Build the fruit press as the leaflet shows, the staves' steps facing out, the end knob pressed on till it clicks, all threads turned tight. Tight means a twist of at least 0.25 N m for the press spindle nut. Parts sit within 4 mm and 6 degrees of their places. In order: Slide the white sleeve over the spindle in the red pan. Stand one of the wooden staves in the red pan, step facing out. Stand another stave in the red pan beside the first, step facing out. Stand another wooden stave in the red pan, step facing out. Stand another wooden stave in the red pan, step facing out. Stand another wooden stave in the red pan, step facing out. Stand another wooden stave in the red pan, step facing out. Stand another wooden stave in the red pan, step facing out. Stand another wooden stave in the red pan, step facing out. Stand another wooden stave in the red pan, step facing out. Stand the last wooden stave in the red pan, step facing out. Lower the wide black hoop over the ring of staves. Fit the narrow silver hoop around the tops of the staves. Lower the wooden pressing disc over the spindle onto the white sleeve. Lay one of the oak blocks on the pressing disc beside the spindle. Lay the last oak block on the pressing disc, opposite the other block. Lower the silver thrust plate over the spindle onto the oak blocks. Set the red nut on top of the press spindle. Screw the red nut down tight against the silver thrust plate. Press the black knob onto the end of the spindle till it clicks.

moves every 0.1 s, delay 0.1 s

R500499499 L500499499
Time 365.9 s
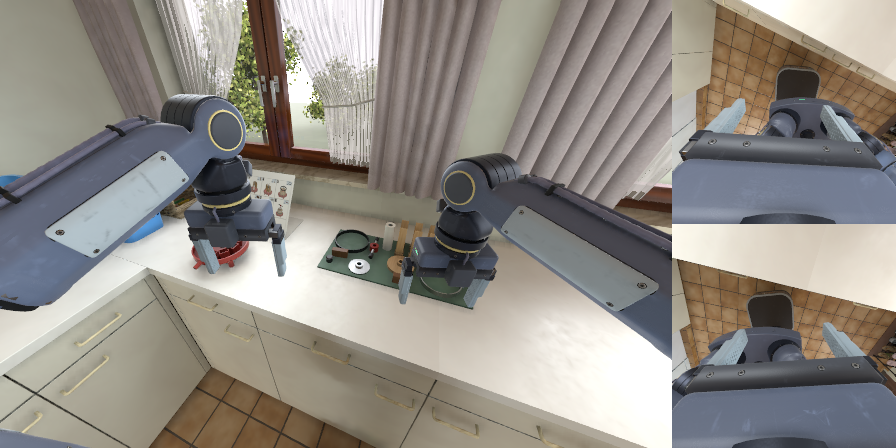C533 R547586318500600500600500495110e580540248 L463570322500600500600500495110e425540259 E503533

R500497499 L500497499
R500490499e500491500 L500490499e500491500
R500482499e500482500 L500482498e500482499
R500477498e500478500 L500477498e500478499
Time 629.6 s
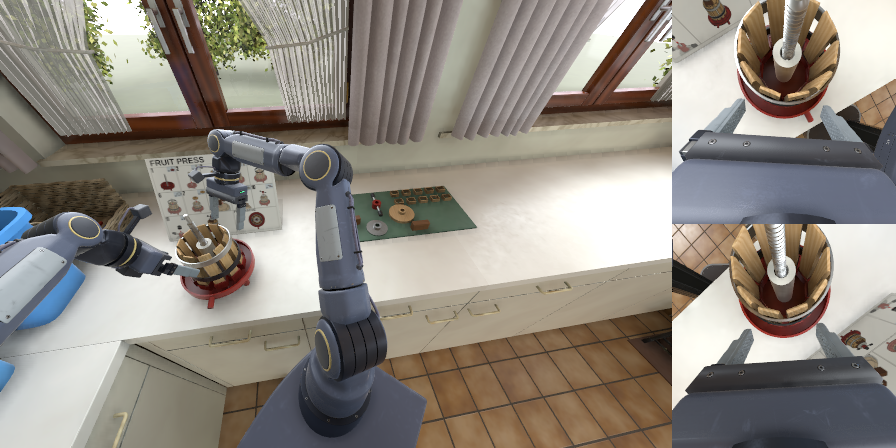C546 R420622372481591463411500545084e497565352 L399623333519591538590500455110e409556237 E441546

R560501533507504496473 L494494484
R563506529509505495500 L492494483
R566510526511506494500 L491494482
R567511524511507493500 L492494481
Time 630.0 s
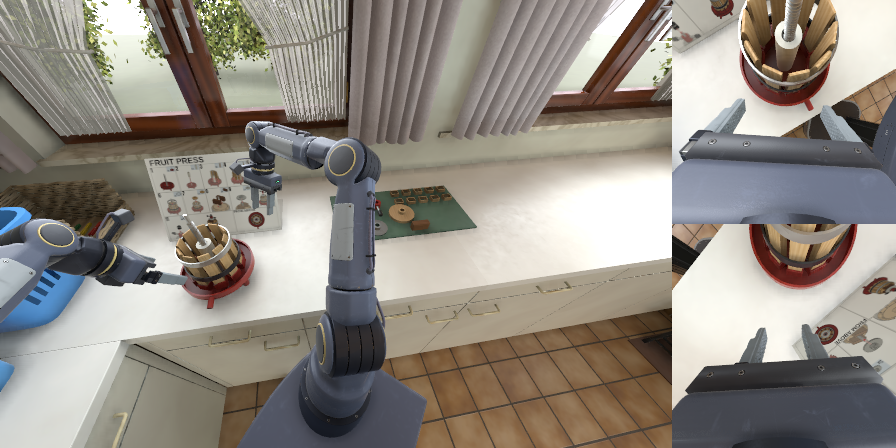C546 R445624386485596475414499551050e510560349 L395620326519591538590500455110e408553231 E441546

R569512523511507492500 L492494481
R569512522512507491500 L492494481
R569513521512507491500 L491495481
R568512519512507491500 L491494481
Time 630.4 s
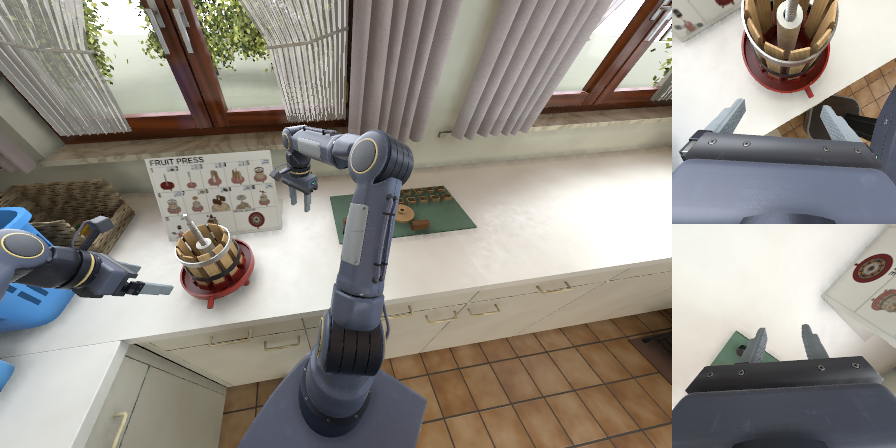C546 R474630397494600493419500559050e521553340 L391618319519591538590500455110e407551225 E441546

R569512519512507491500 L491494481
R571511519511507490500 L492494481
R570511518511507490500 L492495482
R569510517511507490500e510498494 L492495483
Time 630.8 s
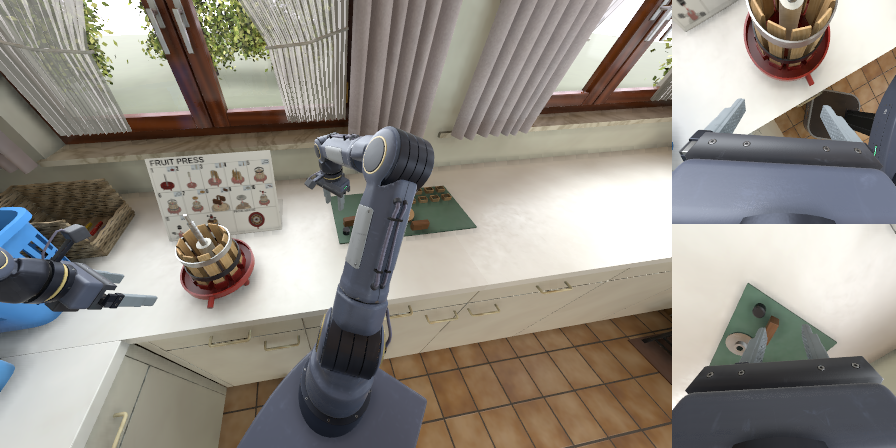C546 R504635405508599509426500567050e526548333 L388616312519591538590500455110e406549219 E441546

R570510516510507490500 L492495483
R571510516509507491500 L494495484
R571510515508506491500 L494496486
R570509515508505492500 L494496488
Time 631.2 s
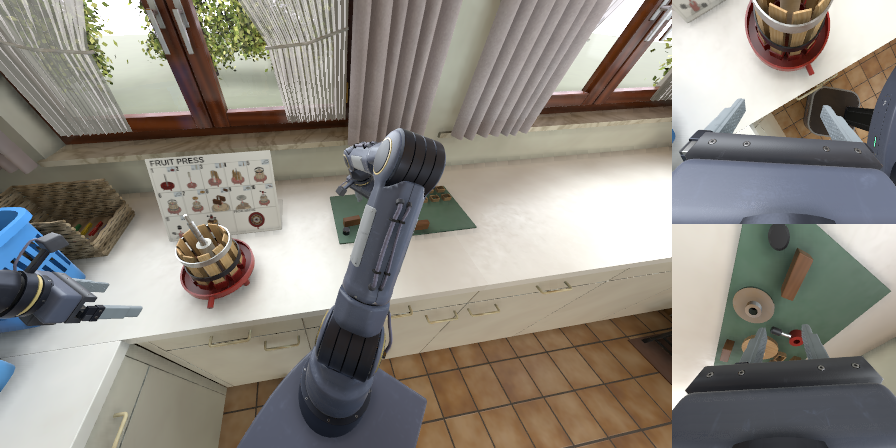C546 R533640413523595521433500575050e530548331 L384614305519591538589500455110e407548214 E441546

R567509514506504493500 L495497490
R563510512504503495500 L497497490
R550509509503502497500 L497498492
R532508506 L498498494
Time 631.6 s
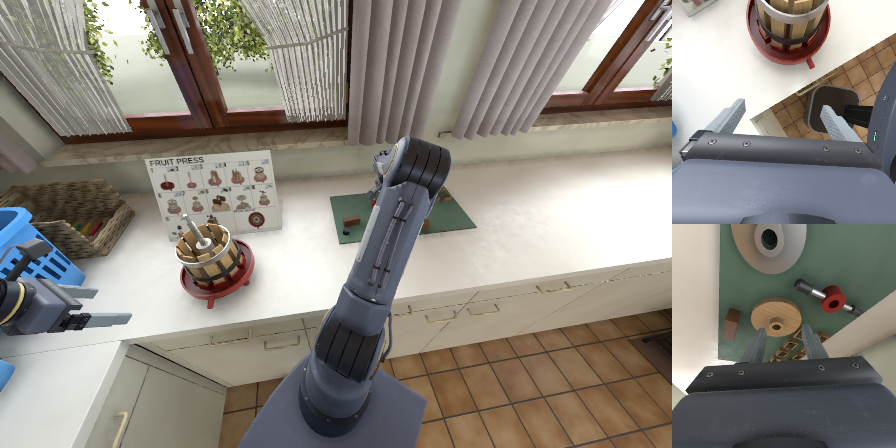C546 R561645419532591526437500578050e535553334 L382613302519591538590500455110e407547211 E441546

R518509505 L498498495
R508510503 L499499496
R503505501
hold
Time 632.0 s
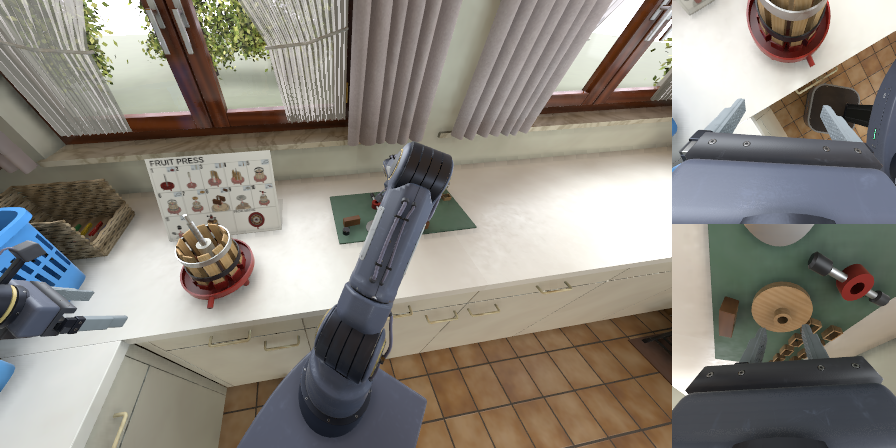C546 R568649421533591526438500578050e539557337 L381613300519591538589500455110e407547210 E441546

hold
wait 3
R499499500
hold
R499499499
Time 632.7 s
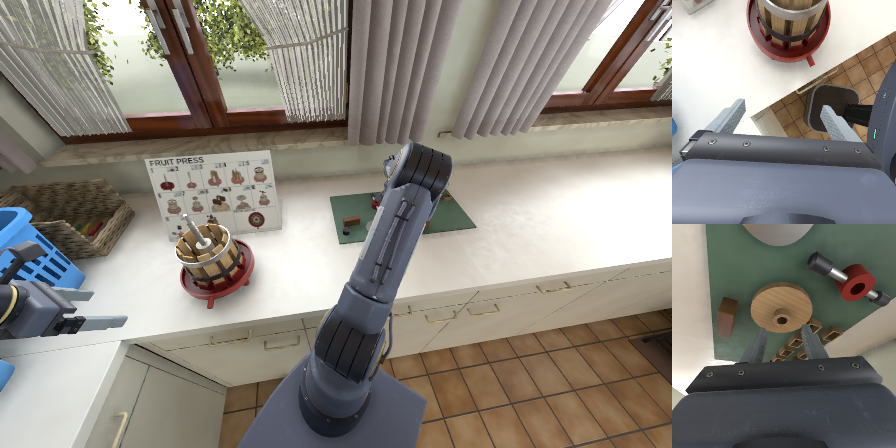C546 R568649421533591527438500578050e539557338 L381613300519591538589500455110e407547210 E441546

hold
hold
R502503498
R503509497
R505515500
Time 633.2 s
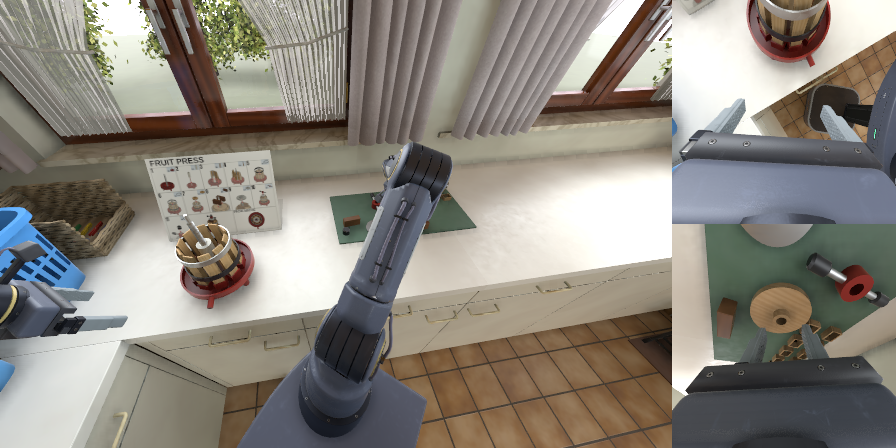C546 R568650421533591527438500578050e539557338 L381613300519591538589500455110e407547210 E441546

R507517503
R506515503
R504509502
R502504500
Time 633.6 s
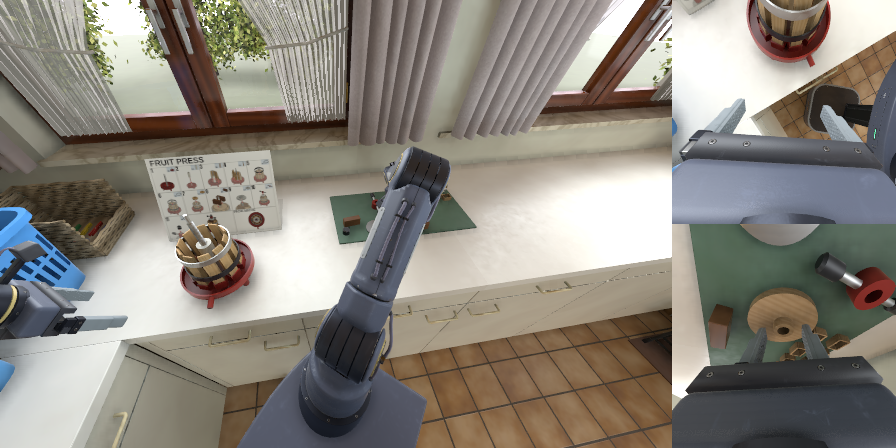C546 R570656422533591526438500578050e540561341 L381613300519591538589500455110e407547210 E441546

hold
hold
R501499498500500500460
R501499499500500500460
R500499499500500500460
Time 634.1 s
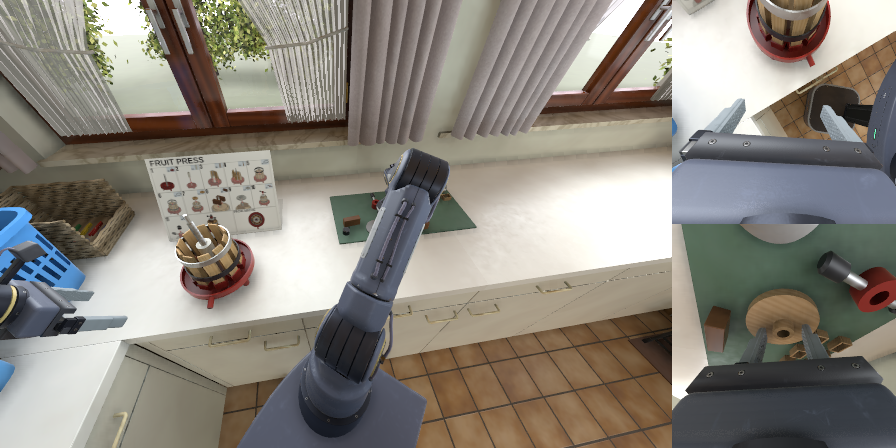C546 R571658422533591527438500578050e541562342 L381613300519591538589500455110e407547210 E441546

hold
R500499498500500500464
hold
hold
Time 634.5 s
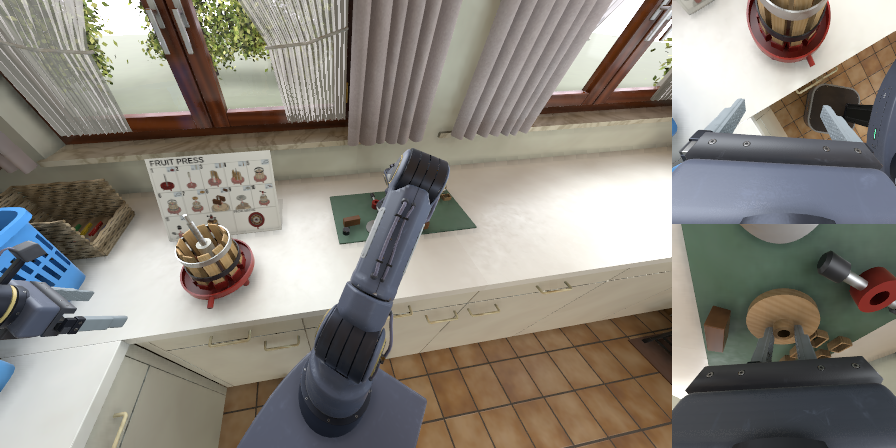C546 R570658422533591526438500578029e541562342 L381613300519591538589500455110e407547210 E441546

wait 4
R500490499
R499480499
R491468499e496487489
R479461498e492483487
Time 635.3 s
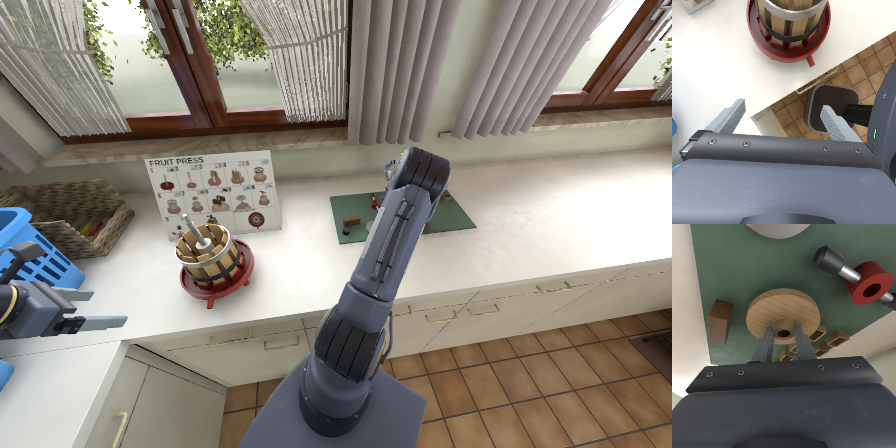C546 R570653422533591526438500578029e540560340 L381613300519591538589500455110e406547210 E441546

R462460497
R447464496
R440470495
R437475494
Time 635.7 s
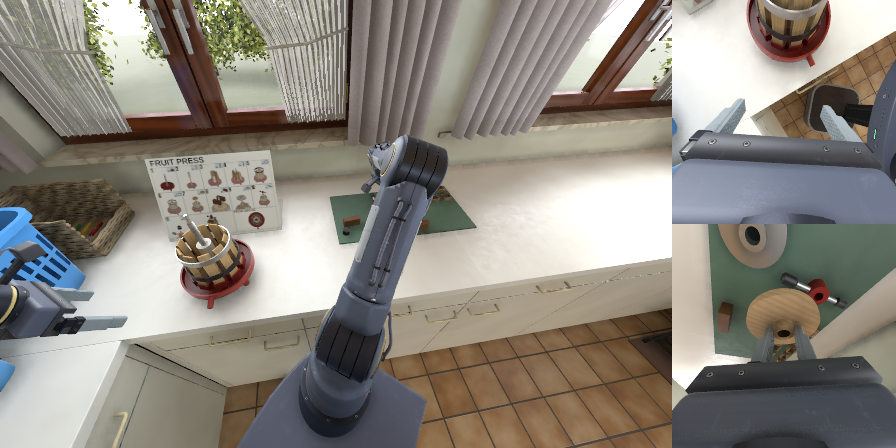C546 R552637422533591527438500578029e534552335 L381613300519591538589500455110e407547210 E441546

R437479493
R435479491500499500500
R435480488
R435480486500499500500
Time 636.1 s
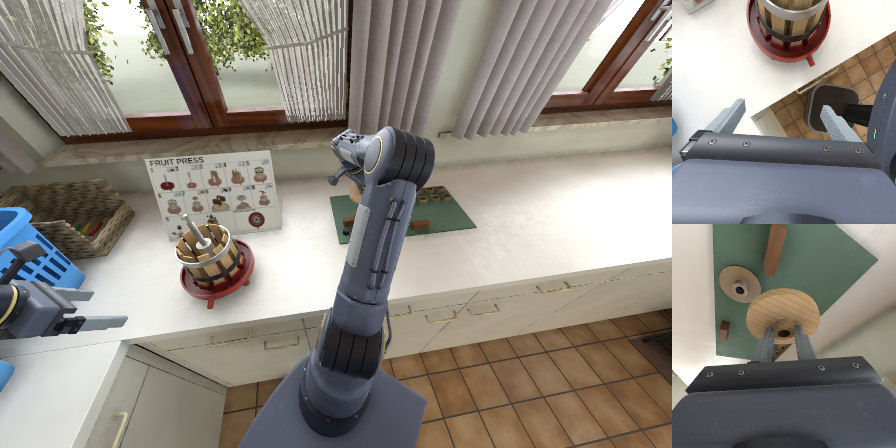C546 R524628419533591527437500578029e526548332 L382613300519591538590500455110e407547210 E441546

R435480484500498500500
R438480482500497500500
R440478478500497501500e489500503
R441476475500497501500
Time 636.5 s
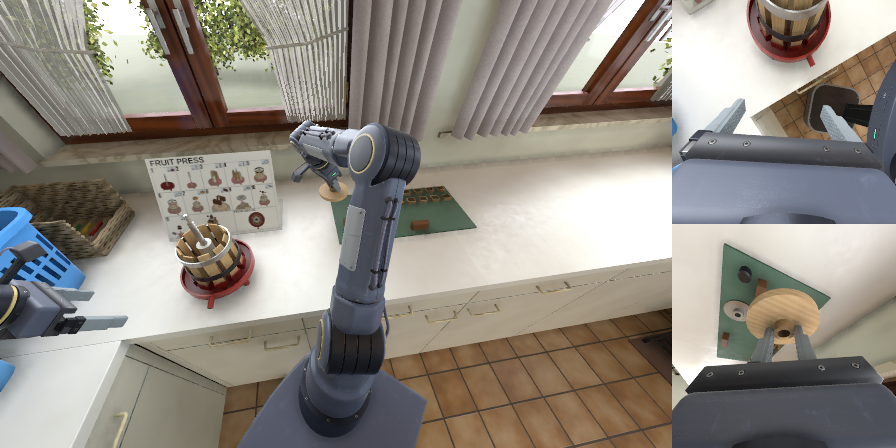C546 R497620412532590528435500576029e520546332 L382613300519591538590500455110e407547210 E441546

R444476472500496500500
R444474468500495500500
R446474465500495500500
R448473463500494500500
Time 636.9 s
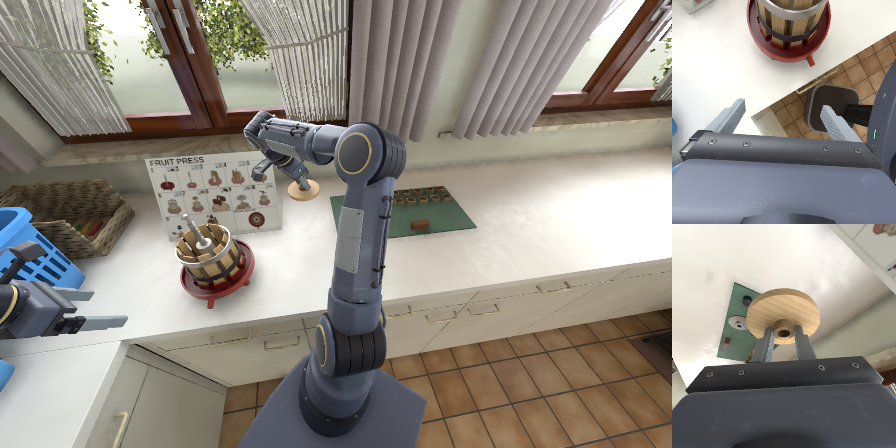C546 R473610400530590530430500572029e515546332 L382613300519591538590500455110e407547210 E441546

R449472462500493500500
R451473462499493500500
R450474459499492500500
R450475459500491500500e473506505
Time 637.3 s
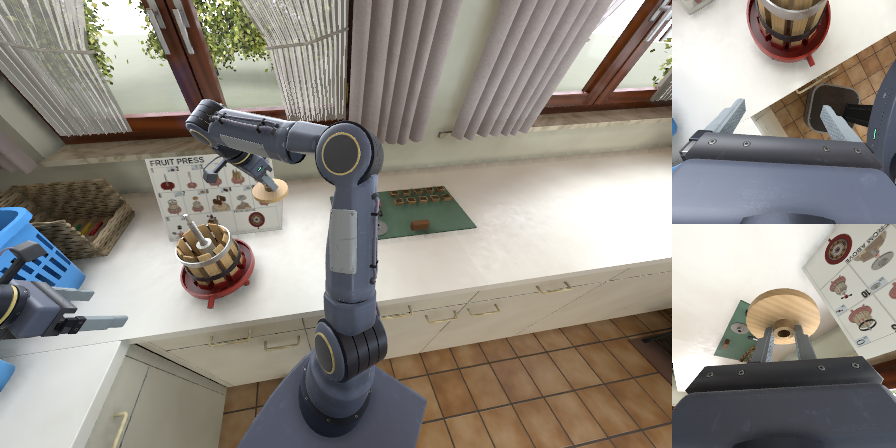C546 R451598384527591532423500564029e507545333 L382613301519591538590500455110e407547210 E441546

R449476458500491500500e468507505
R449477459500490500500e463507502
R448479460500489500500e458504492
R449481461500488501500e456501482
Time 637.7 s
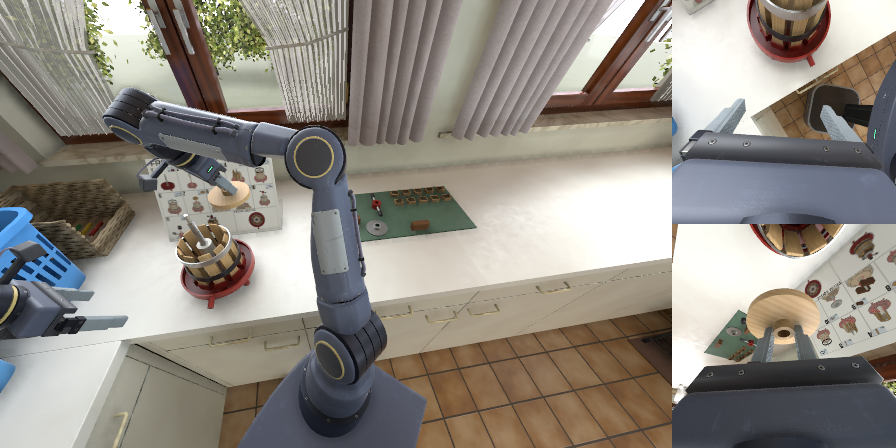C546 R428588367522591536415500552029e494548334 L382613300519591538590500455110e407547210 E441546

R454485466500489501500e461500478
R461490471500490500500e466502481
R476498483501493500500
R488504492501496501500
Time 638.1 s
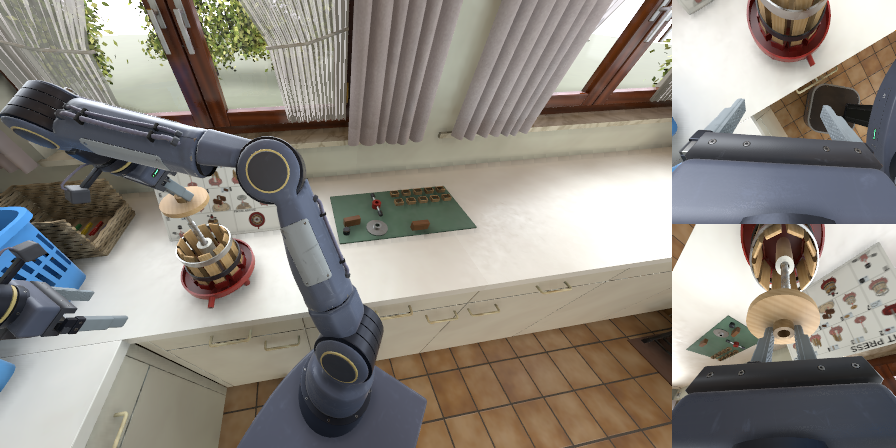C546 R410583354517591538408501539029e478548326 L382613301519591538590500455110e407547210 E441546

R497507497500498501500
R500507499
L501499499
hold
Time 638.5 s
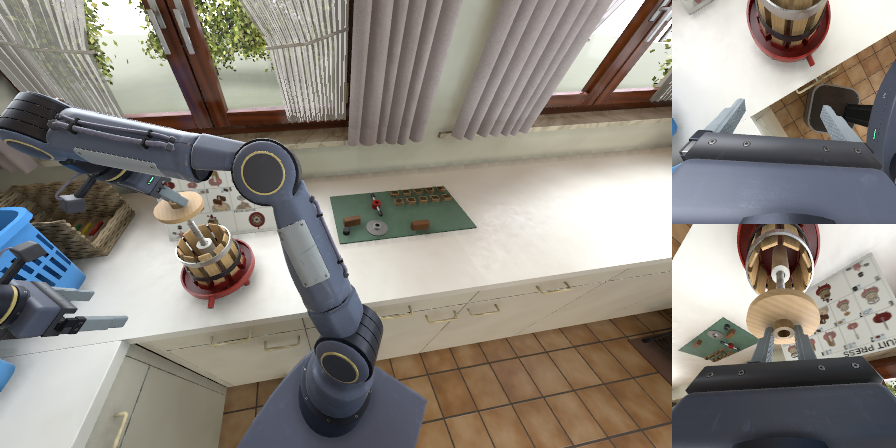C546 R408586353515591539407500536029e476548326 L382613300519591538589500455110e407547210 E441546

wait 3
R502499499
R503500499
hold
hold
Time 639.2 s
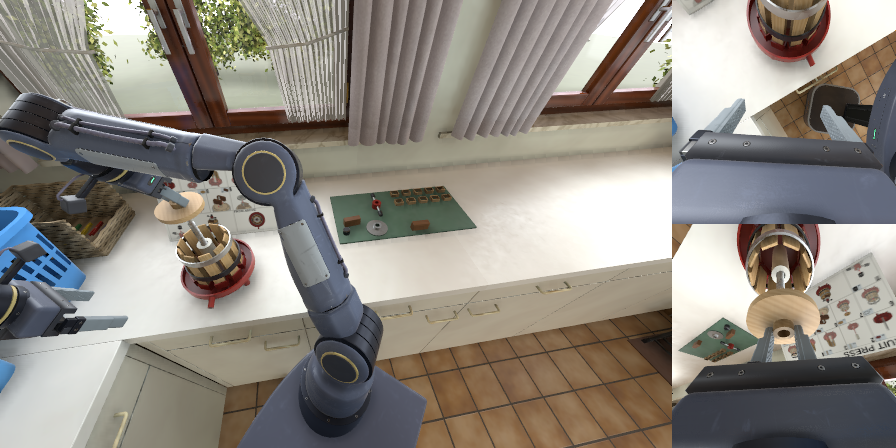C546 R408586353515591539407500536029e476548326 L382613300519591538589500455110e407547210 E441546

hold
R501504499
R501510498
R501511499
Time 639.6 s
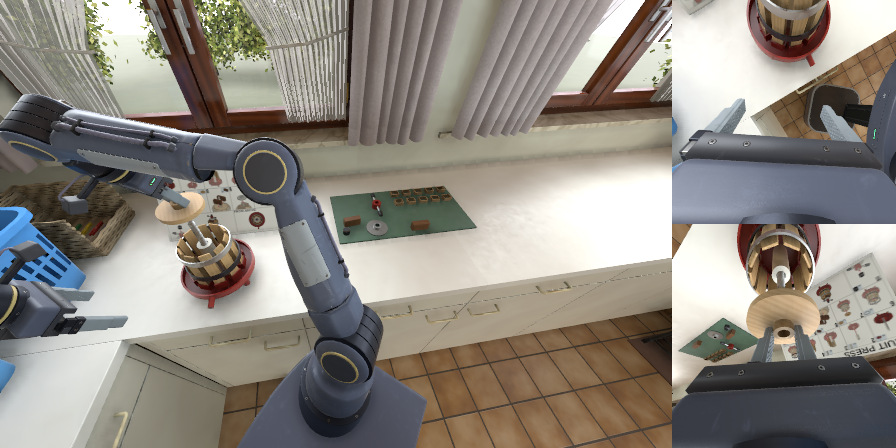C546 R408587353515591539407500537029e477548326 L382613300519591538589500455110e407547210 E441546

R501511499
R501517499
R501525499
R501535499
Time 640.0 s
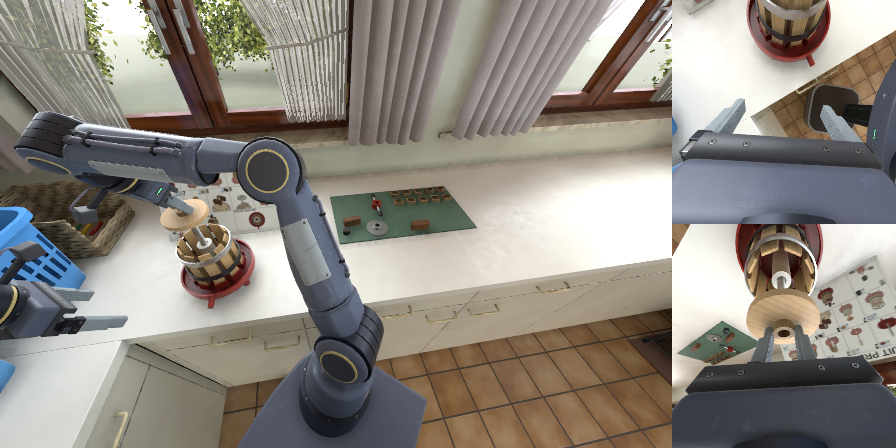C546 R408593353515591539407500537029e478549327 L382613300519591538589500455110e407547210 E441546

R501542499
R501542499
R501536499
R501525499
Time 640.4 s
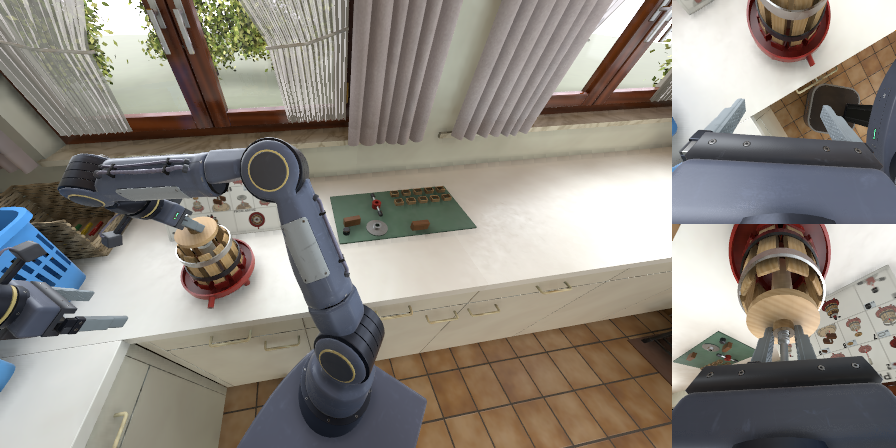C546 R408610353515591539407500537029e478550330 L382613300519591538589500455110e407547210 E441546

R501515499
R502506499
hold
hold
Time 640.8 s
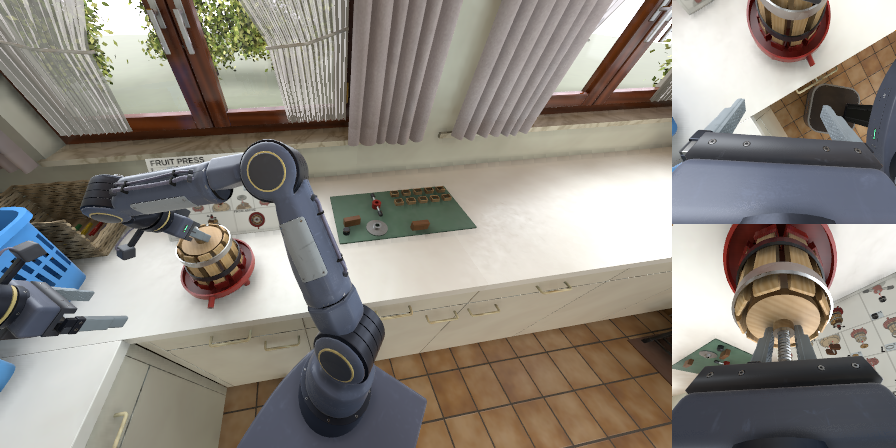C546 R409618353515591539407500536029e477551331 L382613300519591538589500455110e407547210 E441546

hold
R500499499500500500516
hold
hold
hold
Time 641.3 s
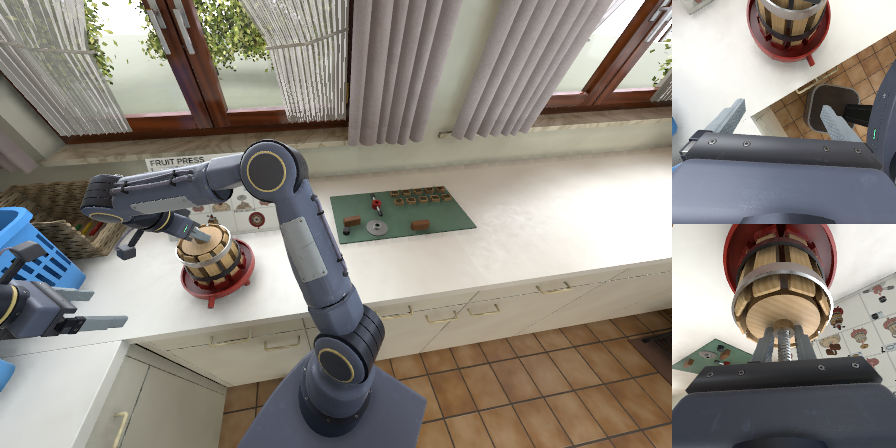C546 R408618353515591539407500537031e477551331 L382613300519591538589500455110e407547210 E441546

hold
hold
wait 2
R500492497
R499485494500500500540
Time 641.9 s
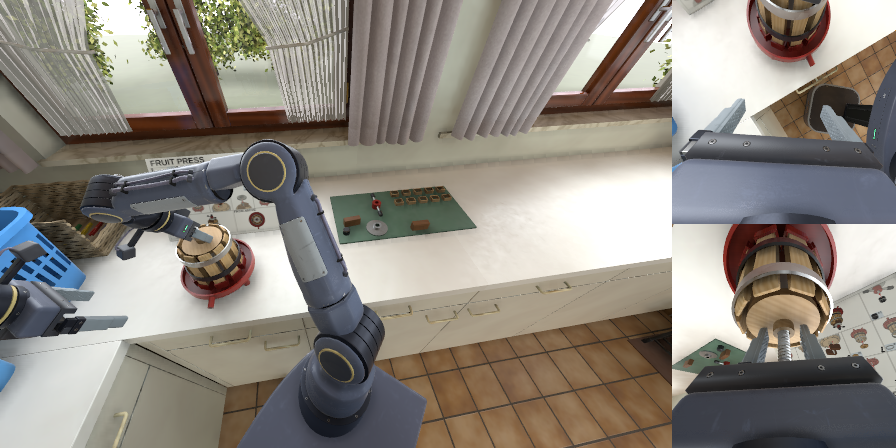C546 R408618353515591539407500537045e477551331 L382613300519591538589500455110e407547210 E441546

R499483494500501500540
R502484499500504500540
R511483511498513501540
R522484523496523502540
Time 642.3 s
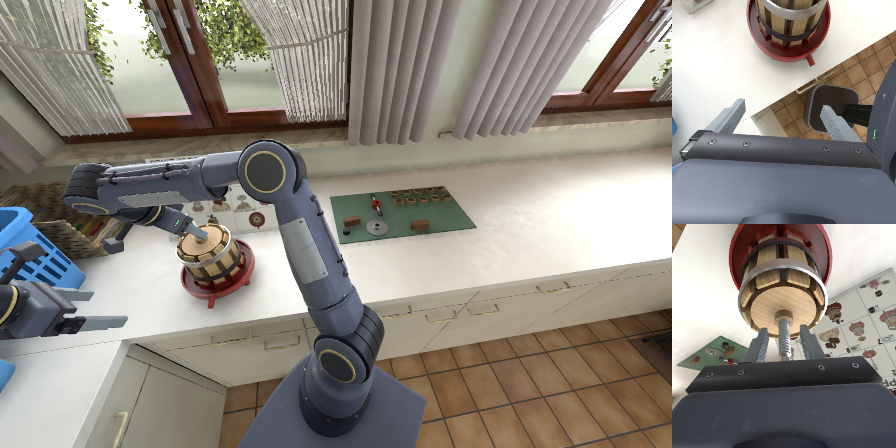C546 R408611352517591538409500541049e477550329 L382613300519591538589500455110e407547210 E441546

R534489530495533503532e513502511
R544495532495539505500e520501513
R550502531496542506500e527498511
R552506528497542506500e531496508
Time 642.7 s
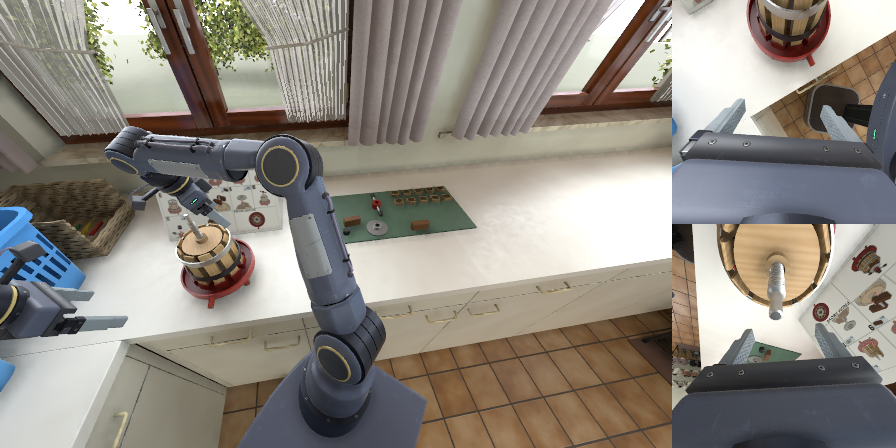C546 R424607365526594520440500580088e483550333 L382613300519591538589500455110e407547210 E441546

R553511524497540506500
R554515522498539506500
R555518522499538506500
R553519521500535506500
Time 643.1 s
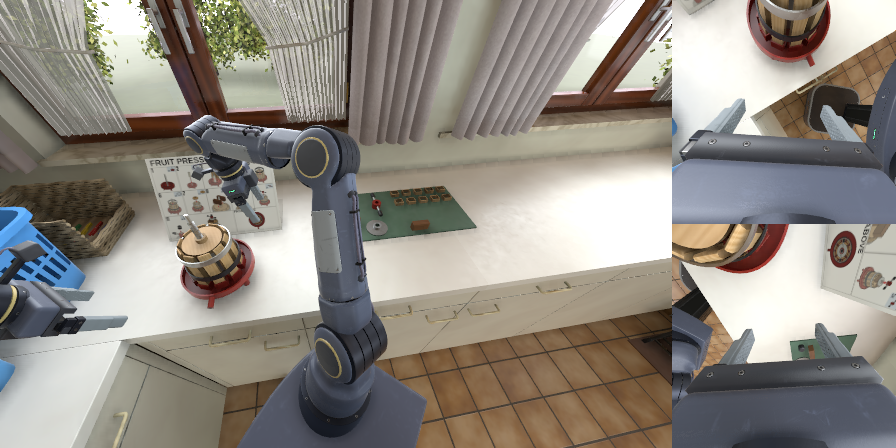C546 R446613376523597501496500600088e498547334 L382613300519591538589500455110e407547210 E441546

R555521521501534506500
R555522521502533506500
R555522521503532505500
R556523523503531505500
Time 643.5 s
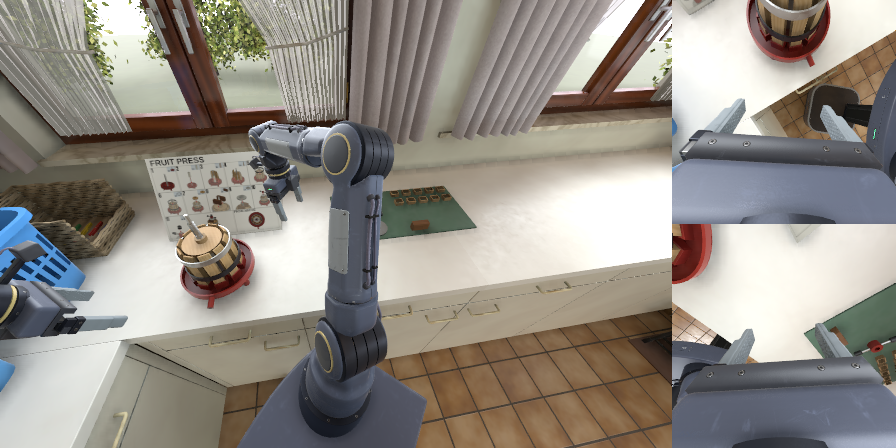C546 R469623385513599493546500589088e510545332 L382613300519591538589500455110e407547210 E441546

R554523523504529504500
R555523524504528503500
R556523526504528503500
R554523526504526503500
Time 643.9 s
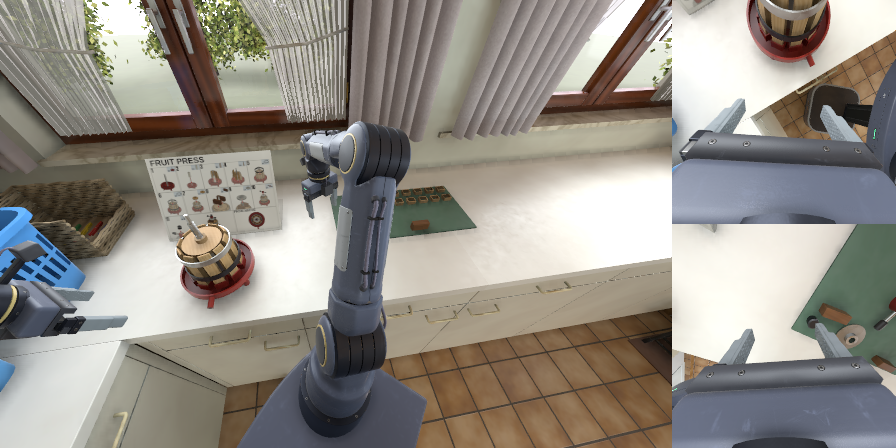C546 R493633396504600494579500561088e516545331 L382613300519591538589500455110e407547210 E441546

R551522526504523502500
R547520525504520501500
R534515519503514500500
R521512512502509500500
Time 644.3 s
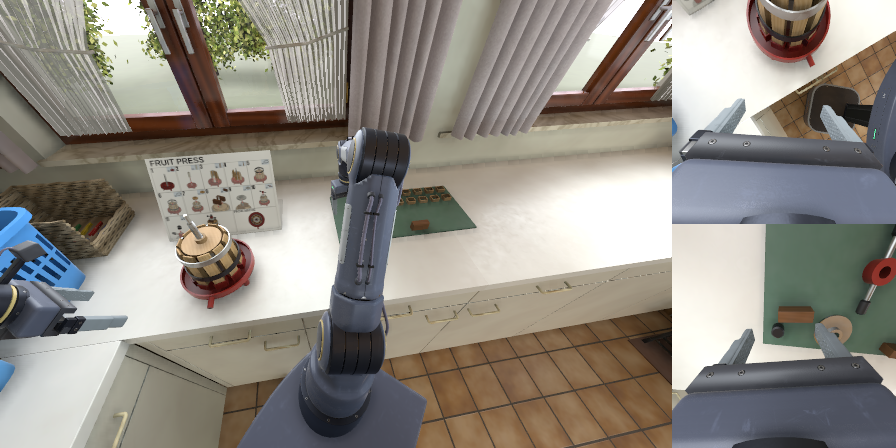C546 R514643407500600499595500532088e519549336 L382613300519591538589500455110e407547210 E441546

R510511505
R503511500
R500506498
hold
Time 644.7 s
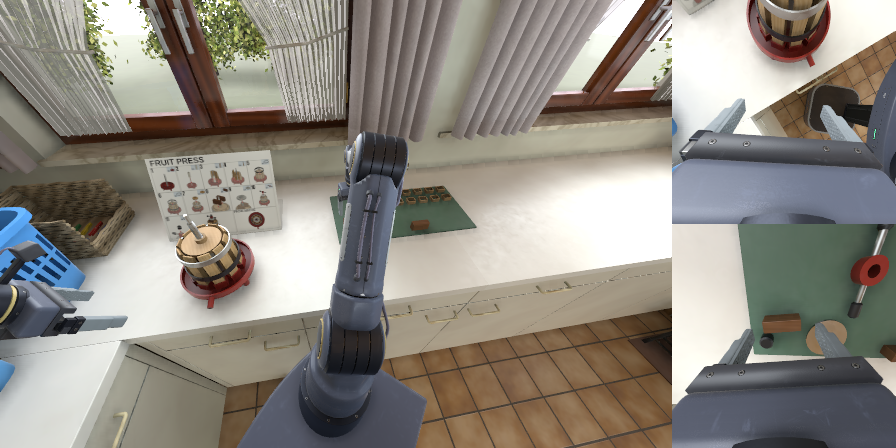C546 R517648409500600500596500527088e520552340 L382613300519591538589500455110e407547210 E441546

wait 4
R500498499
hold
hold
hold
R499504496500501500500
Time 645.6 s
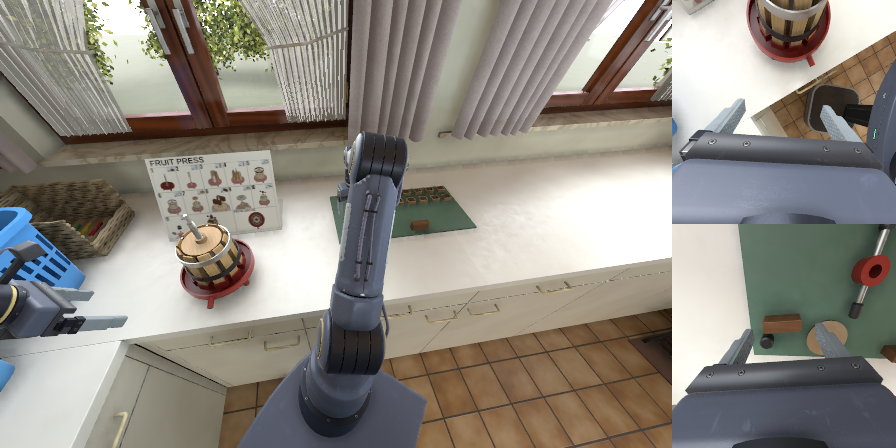C546 R517648410500600500596500528088e520552340 L382613300519591538589500455110e407547210 E441546

R498510494
R499517495
R500521497
R501518498
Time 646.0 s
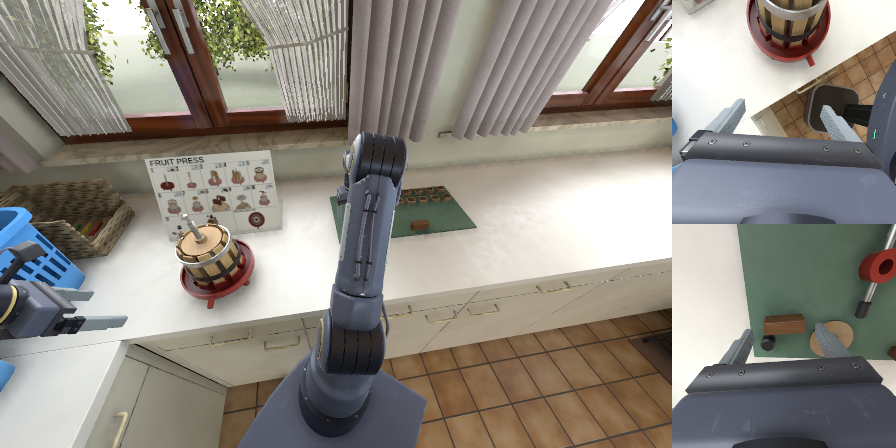C546 R517652408500600500596500527088e520553341 L382613300519591538589500455110e407547210 E441546

R501511498
R500505498
R500501499
hold
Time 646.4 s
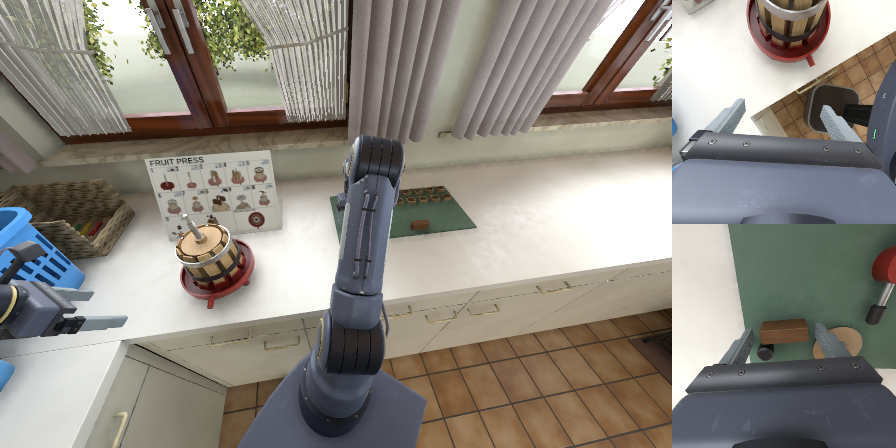C546 R517658408500600499596500527088e519555343 L382613300519591538589500455110e407547210 E441546

R500499499501500500460
R500499499501500500460
R500498499500500500460
R501498499
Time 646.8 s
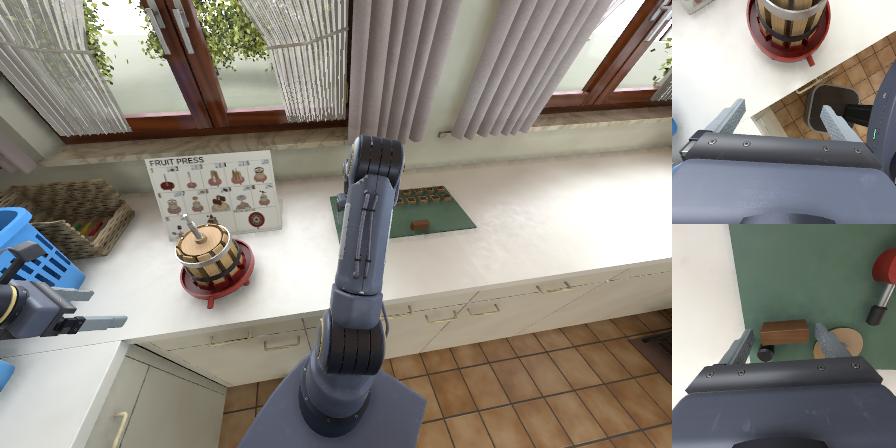C546 R517658408500600500596500527088e519555343 L382613300519591538589500455110e407547210 E441546

R501499498500500500460
R501499498500500500460
R500499498500500500490
R500499499500500500490
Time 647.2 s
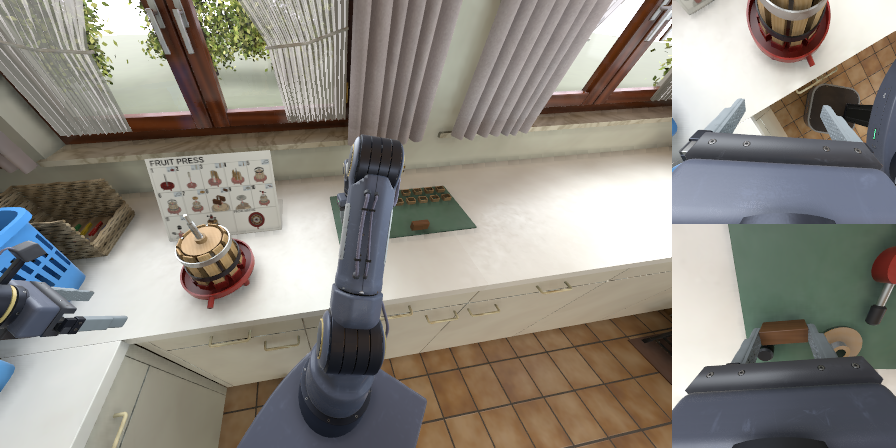C546 R517658408500600500596500527065e519555343 L382613300519591538589500455110e407547210 E441546

R500499499500500500490
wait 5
R500491499
R499482498
R491470496
R481462492500501500500
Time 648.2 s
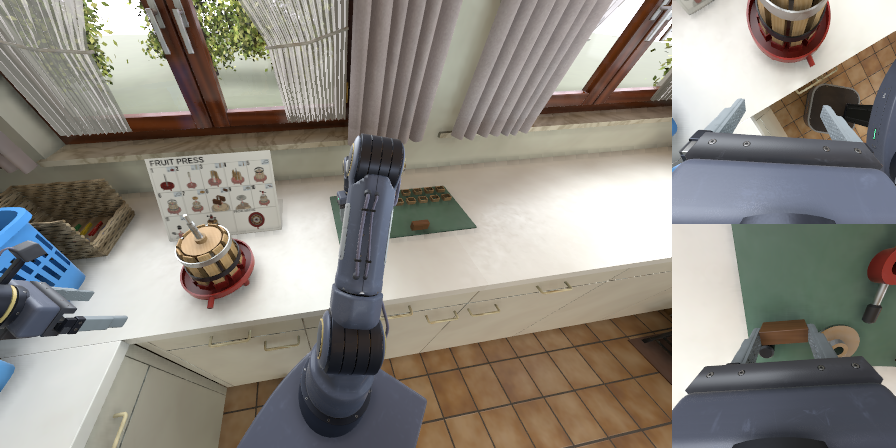C546 R517655408500600500596500527065e519554342 L382613300519591538589500455110e407547209 E441546

R465458488
R454462484500501500500e495486482
R446466481500502500500
R445470480
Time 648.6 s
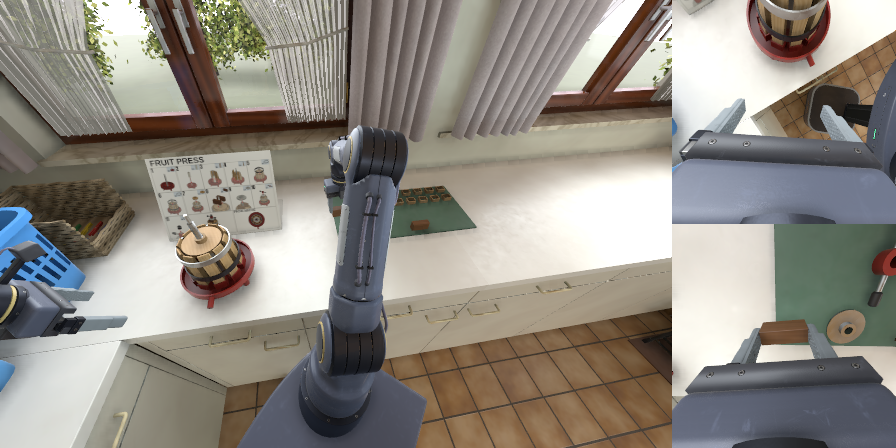C546 R503638404500600500597500525065e517547334 L382613300519591538589500455110e407547210 E441546

R442472478500502500500
R441474477
R443475476500502501500
R442475474500502501500
